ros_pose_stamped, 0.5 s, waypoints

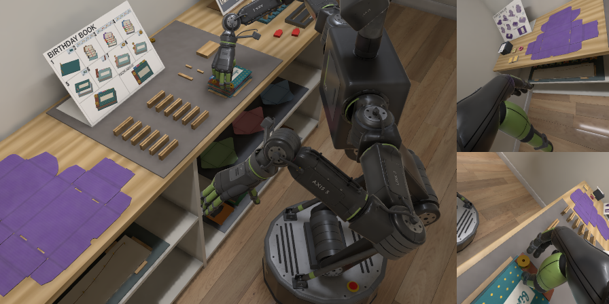R 391 -356 862, 0 -1 -100, 31 95 -1, 33, tips 15 23 124, 24 71 125, 6 71 125, -10 40 65, -21 39 59. L 401 390 1099, 0 0 -100, -100 0 0, 96, tips 15 12 123, 21 -106 124, 4 -106 125, -13 -107 122, -28 -104 102. Base. Camera 415 1070 1990, -1 -69 -73, -100 3 -2
right_pose: {position: {x: 0.3909, y: -0.3564, z: 0.8616}, orientation: {x: 0.156, y: 0.988, z: -0.004, w: 0.001}}
right_gripper: {position: 0.0332}
right_thumb: {thumb_x: 0.0148, thumb_y: 0.0225, thumb_z: 0.1243}
right_index: {index_x: 0.0241, index_y: 0.0707, index_z: 0.1254}
right_middle: {middle_x: 0.0060, middle_y: 0.0707, middle_z: 0.1251}
right_ring: {ring_x: -0.0096, ring_y: 0.0399, ring_z: 0.0652}
right_little: {little_x: -0.0213, little_y: 0.0392, little_z: 0.0593}
left_pose: {position: {x: 0.4013, y: 0.3895, z: 1.0986}, orientation: {x: 0.708, y: -0.706, z: 0.002, w: 0.001}}
left_gripper: {position: 0.0960}
left_thumb: {thumb_x: 0.0151, thumb_y: 0.0120, thumb_z: 0.1231}
left_index: {index_x: 0.0211, index_y: -0.1057, index_z: 0.1242}
left_middle: {middle_x: 0.0040, middle_y: -0.1062, middle_z: 0.1253}
left_ring: {ring_x: -0.0125, ring_y: -0.1069, ring_z: 0.1215}
left_little: {little_x: -0.0281, little_y: -0.1044, little_z: 0.1022}
base: {forward: 0.0000, left: 0.0000, turn_left: 0.000}

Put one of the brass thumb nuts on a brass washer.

right_pose: {position: {x: 0.3927, y: -0.3554, z: 0.8612}, orientation: {x: -0.405, y: 0.914, z: -0.003, w: 0.001}}
right_gripper: {position: 0.0330}
right_thumb: {thumb_x: 0.0147, thumb_y: 0.0228, thumb_z: 0.1243}
right_index: {index_x: 0.0240, index_y: 0.0714, index_z: 0.1256}
right_middle: {middle_x: 0.0060, middle_y: 0.0706, middle_z: 0.1251}
right_ring: {ring_x: -0.0096, ring_y: 0.0398, ring_z: 0.0664}
right_little: {little_x: -0.0212, little_y: 0.0392, little_z: 0.0593}
left_pose: {position: {x: 0.4025, y: 0.3897, z: 1.0981}, orientation: {x: 0.708, y: -0.706, z: 0.003, w: 0.001}}
base: {forward: 0.0001, left: 0.0001, turn_left: 0.000}
